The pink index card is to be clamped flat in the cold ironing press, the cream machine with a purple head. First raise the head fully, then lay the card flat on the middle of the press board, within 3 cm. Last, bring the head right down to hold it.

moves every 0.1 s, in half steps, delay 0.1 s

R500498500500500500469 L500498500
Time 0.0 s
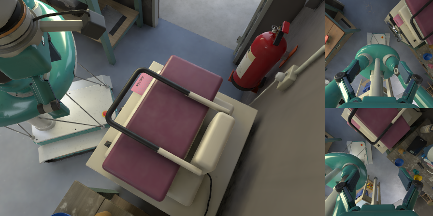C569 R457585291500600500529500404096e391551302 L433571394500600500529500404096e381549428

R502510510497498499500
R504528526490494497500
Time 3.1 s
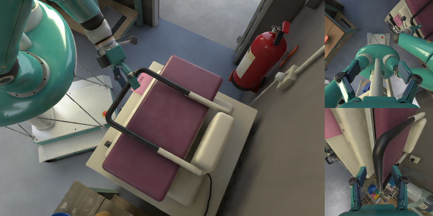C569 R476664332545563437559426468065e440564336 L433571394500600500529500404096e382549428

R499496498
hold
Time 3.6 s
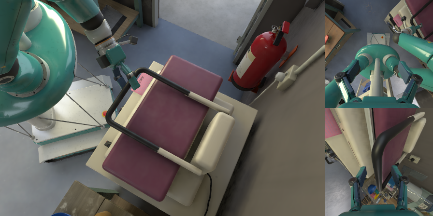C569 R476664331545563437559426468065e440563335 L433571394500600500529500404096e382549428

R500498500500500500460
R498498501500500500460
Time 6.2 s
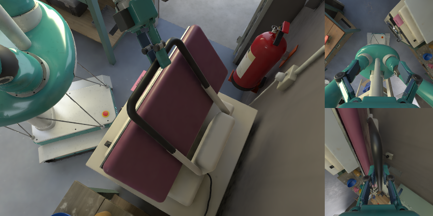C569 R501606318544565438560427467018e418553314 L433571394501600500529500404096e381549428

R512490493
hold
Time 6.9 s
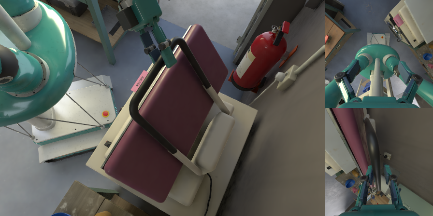C569 R502605317545564437559426468028e418553315 L433571394500600500529500404096e381549428

hold
hold
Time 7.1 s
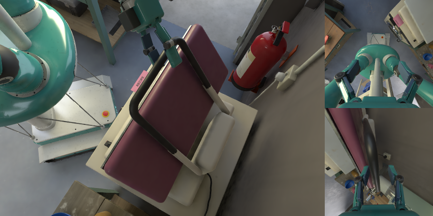C569 R503605317545563437559426468050e418553315 L434571394500600500529500404096e382549428

R495494504
R484482519
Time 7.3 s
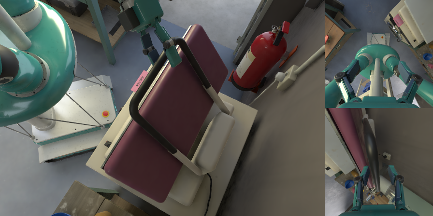C569 R503605317546563437559426468050e418553315 L433571394500600500529500404096e382549428

R469472537498502501500
R452482555494506502500
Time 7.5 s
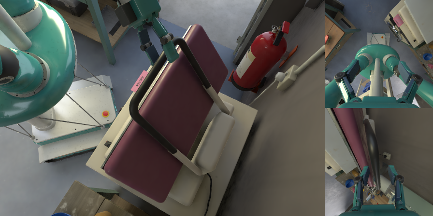C569 R502603319546563437559426468050e417553315 L434571394500600500529500404096e381549428

R441504565491512504500
R443534563486516503500
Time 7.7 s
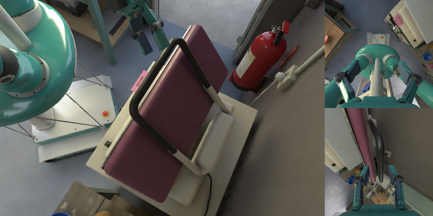C569 R495601326543561434558425468050e417552317 L433571394500600500529500404096e382549428

R449560556484518502500
R455574549484520502500
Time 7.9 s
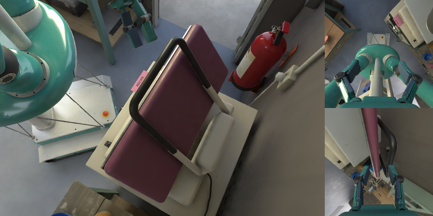C569 R489606333538558428557424469050e419552322 L433571394500600500529500404096e381549428

R460580545485518499500
R468586540486514497500
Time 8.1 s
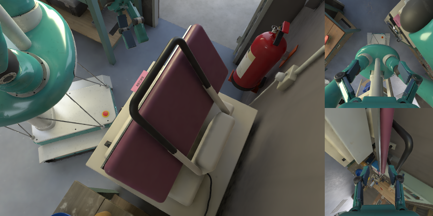C569 R484615339533553422555422470050e424554330 L433571394500600500529500404096e381549428

R477590535488512496500
R484592532492510495500
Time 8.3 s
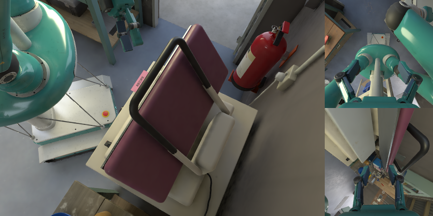C569 R481625343530548417552419472050e430557338 L433571394500600500529500404096e381549428

R488594530493508494500
R488594530493508492500
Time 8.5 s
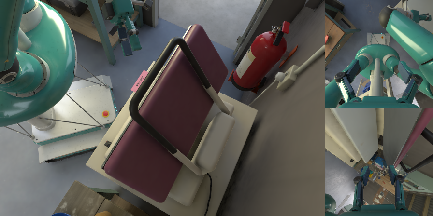C569 R480635347528544415549417473050e435562346 L433571394500600500529500404096e381549428

R488594530493508492500
R489594528493506492500
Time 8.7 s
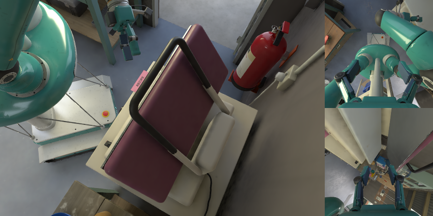C569 R478646350527540412545415474050e441568354 L433571394500600500529500404096e381549428

R489594528493506492500
R488592530493508492500
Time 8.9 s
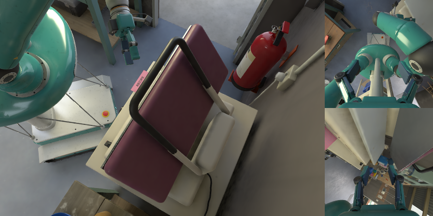C569 R477654352526538411543413476050e445576362 L433571394500600500529500404096e381549428

R488592530493508492500
R489594528493506492500
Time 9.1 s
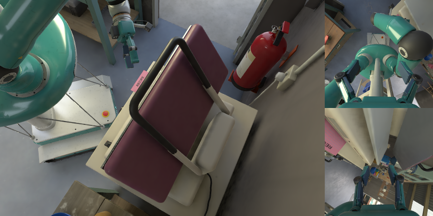C569 R476668357524533408538410478050e449586369 L433571394500600500529500404096e381549428

R489594528493506492500
R490592530493506492500
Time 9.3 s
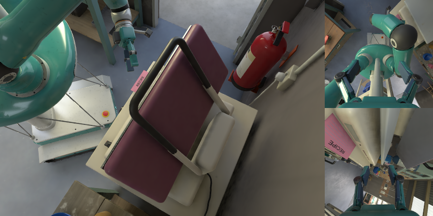C569 R475678360522529407535409480050e452597376 L433571394500600500529500404096e381549428

R489592528493506494500
R491590521493506494500
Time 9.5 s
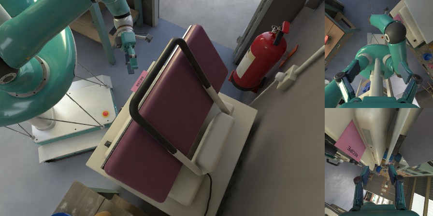C569 R474689363520525405532407482050e453609381 L433571394500600500529500404096e381549428

R494580511493506494500
R497558493496504495500
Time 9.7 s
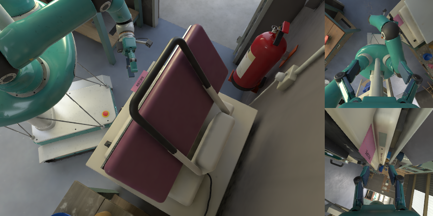C569 R473699365518522404529406484050e453622384 L433571394500600500529500404096e381549428

R502534476
R504516471
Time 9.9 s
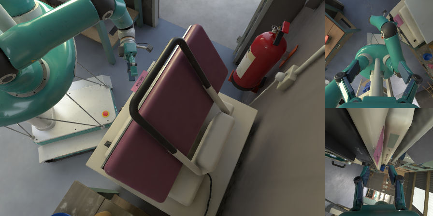C569 R473704364517520404528405485050e453630385 L434571394500600500529500404096e381549428

R503506473500500500500
hold
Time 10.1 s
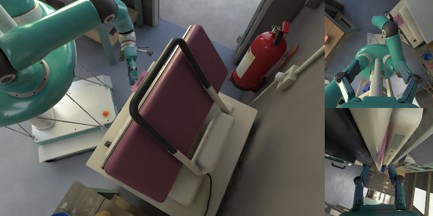C569 R473707360517520404527405485050e454632383 L433571394500600500529500404096e381549428

R500498496
R500496500
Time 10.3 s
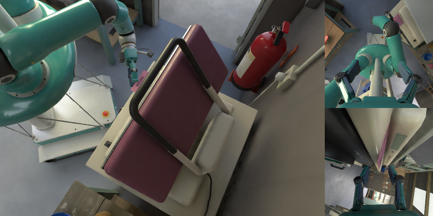C569 R473707359517520404527405485050e455632382 L433571394500600500529500404096e381549428

hold
R500498500500500500460
R500498500500500500460
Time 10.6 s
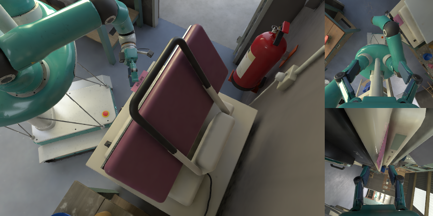C569 R473707359517520404527405485050e455631382 L433571394500600500529500404096e381549428

R498498501500500500460
R498496501500500500460
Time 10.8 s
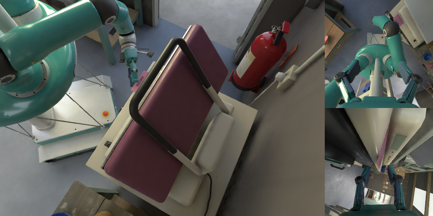C569 R474707359517520404527405485041e455632382 L433571394500600500529500404096e381549428

R500496500500500500465
hold
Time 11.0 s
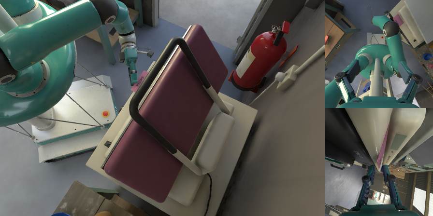C569 R473707359517520404527405485015e455632382 L433571394500600500529500404096e381549428

R499498498
hold
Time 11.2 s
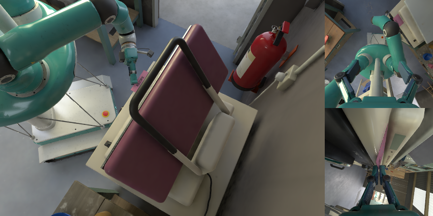C569 R473706359517520403527405486003e455631382 L433571394500600500529500404096e381549428

R497496499
R496480501
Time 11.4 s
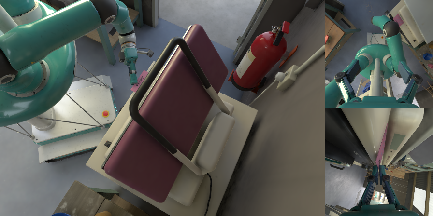C569 R473706359517520403527405486002e455631382 L433571394500600500529500404096e381549428

R494456502
R494426502
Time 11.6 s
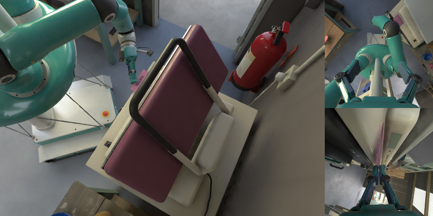C569 R473703360517520404528405485002e455629382 L434571394500600500529500404096e381549428

R494414502
R496444501
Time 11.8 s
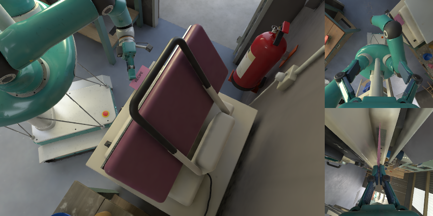C569 R473695360518520404528405485002e455622382 L433571394500600500529500404096e382549428

R498480501
hold
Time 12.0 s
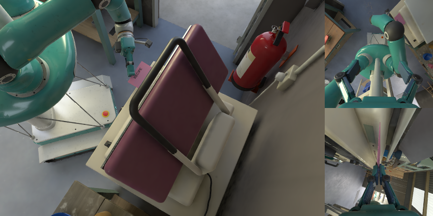C569 R472690360517520404527405485002e454615381 L433571394500600500529500404096e382549428

hold
R499498498
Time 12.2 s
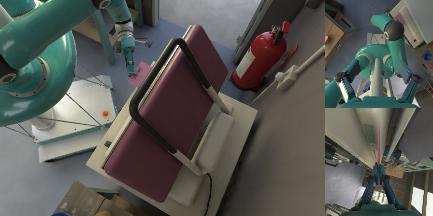C569 R472690360517520404527405485002e454616381 L434571394500600500529500404096e382549428

hold
R504484494501500502500
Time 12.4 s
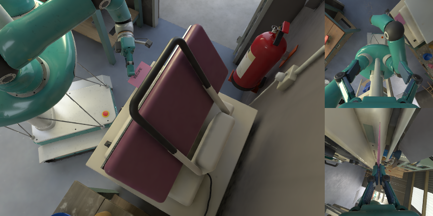C569 R472690360517520404527405485002e454616381 L433571394500600500529500404096e382549428

R510460488504500505500
R516436479506500511500
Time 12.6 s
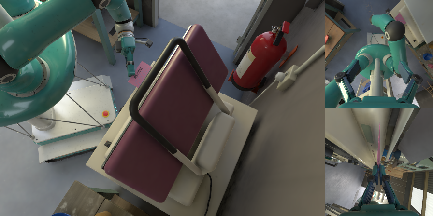C569 R473688359517521404529405485002e454614381 L434571394500600500529500404096e381549428

R520418473508500514500
R524414461508500516500
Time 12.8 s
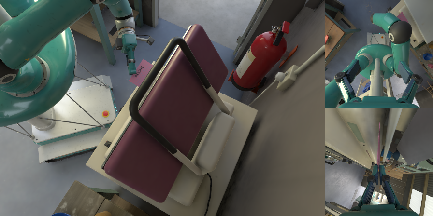C569 R475680356516524404533407482002e455607377 L433571394500600500529500404096e381549428

R529422448508500516500
R532440432508500514500
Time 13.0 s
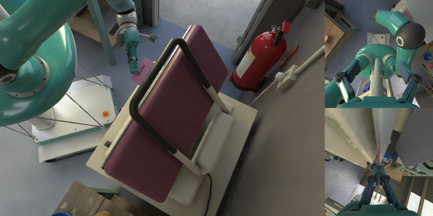C569 R478671352515529405539410479002e455597371 L433571394500600500529500404096e382549428

R533458419505500513500
R533474413504500511500
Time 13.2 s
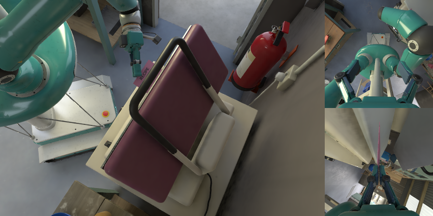C569 R481666346513532406543413477002e455589362 L433571394500600500529500404096e381549428

R532486409505500509500
R533494408505500507500
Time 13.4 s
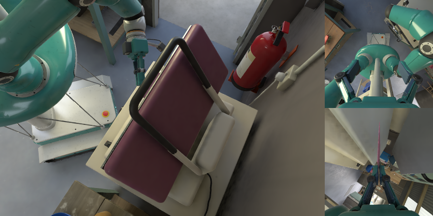C569 R485663336512534407547415475002e456585353 L433571394500600500529500404096e381549428

R533498408503500507500
R533504413503500507500
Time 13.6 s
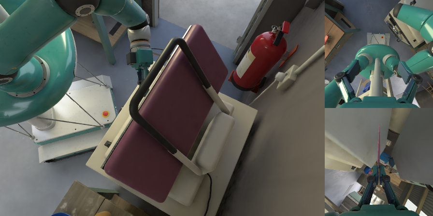C569 R488663326510536407549417473002e458584344 L433571394500600500529500404096e381549428

R535510423505498507500
R532516443
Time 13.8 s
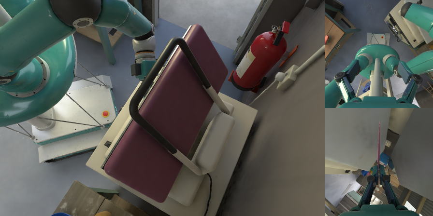C569 R493664313509538408552420472002e459583337 L433571394500600500529500404096e381549428

R528524466
R521526483500500500500
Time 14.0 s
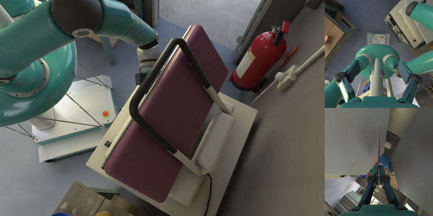C569 R496666308509539408553420471002e460584332 L433571394500600500529500404096e381549428

R516522492
R509514495
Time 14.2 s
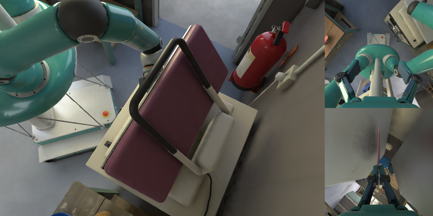C569 R499669306508539408553421471002e462588331 L434571394500600500529500404096e381549428

R504504499
hold
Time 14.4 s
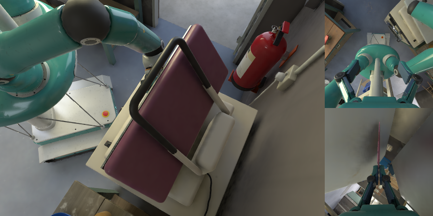C569 R500670306509539408553421471002e463589331 L433571394500600500529500404096e381549428

hold
R498498501500500500540
R497496499500500500540
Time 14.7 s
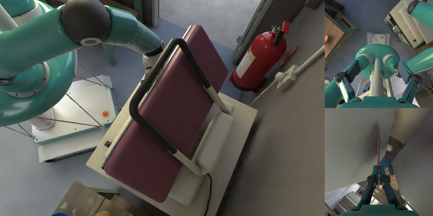C569 R500671306509539408553421471002e463590331 L433571394500600500529500404096e381549428

R497496499500500500540
R500498500500500500540
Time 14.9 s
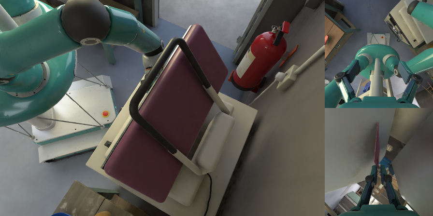C569 R500670306509539408553421471015e463589331 L433571394500600500529500404096e381549428

R500498500500500500531
hold
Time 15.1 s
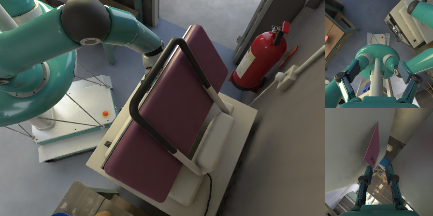C569 R500670306509539408553421471035e463589331 L433571394500600500529500404096e382549428

hold
R493498503
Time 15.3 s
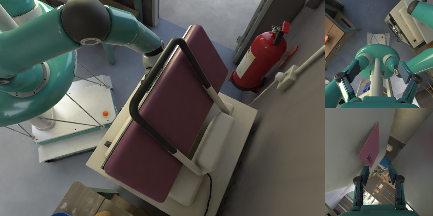C569 R500670306509539408553421471052e463589331 L433571394500600500529500404096e382549428

R482498509
R472494515
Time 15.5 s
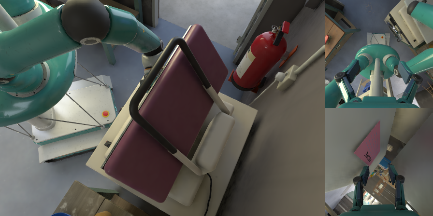C569 R499671306509539408554421471052e463589331 L433571394500600500529500404096e382549428

R461490521
R451472529
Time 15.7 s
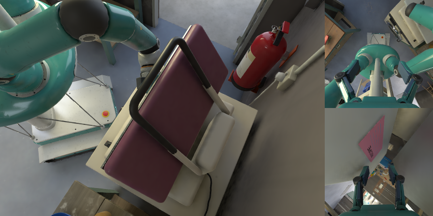C569 R495670308509539408554421471052e462588332 L434571394500600500529500404096e382549428

R443446537502498499500
R452424542508492499500
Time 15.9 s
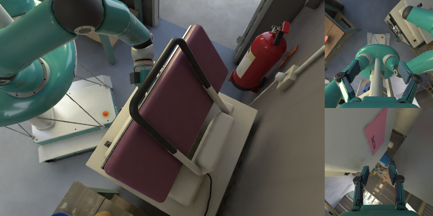C569 R489666312509539409554421471052e460585334 L434571394500600500529500404096e382549428

R472410545512486498500
R487406544514484497500
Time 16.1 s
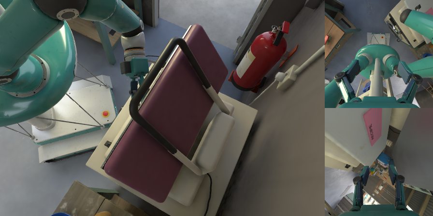C569 R485657317514543411554421471052e454577335 L433571394500600500529500404096e382549428

R495404543514482497500
R500402539514482497500
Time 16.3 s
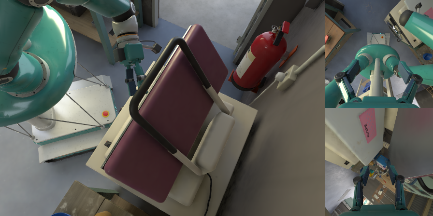C569 R484647322520547414555422470052e445568334 L433571394500600500529500404096e382549428

R504400533514484497500
R508398527514486497500
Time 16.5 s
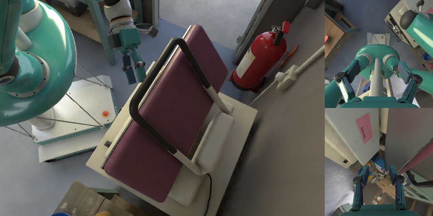C569 R484636326527551419556423470052e436561331 L433571394500600500529500404096e382549428

R513396518511486496500
R514396514511486496500
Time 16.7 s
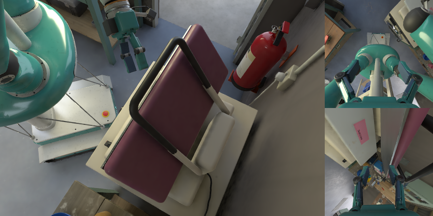C569 R485625329532555423557424469052e429556328 L433571394500600500529500404096e382549428

R516396513509488496500
R517398511509488496500
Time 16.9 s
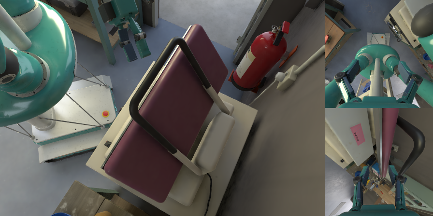C569 R487614330537558427558425469052e422553324 L433571394500600500529500404096e382549428

R522400507511486496500
R533432485509488496500
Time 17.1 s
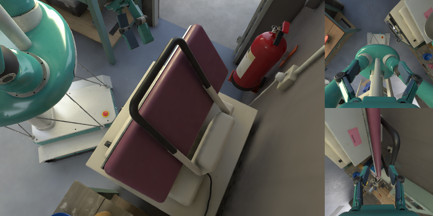C569 R489603332541561432558425468052e418552321 L433571394500600500529500404096e382549428

R548482456506492498500
R551520444504496499500
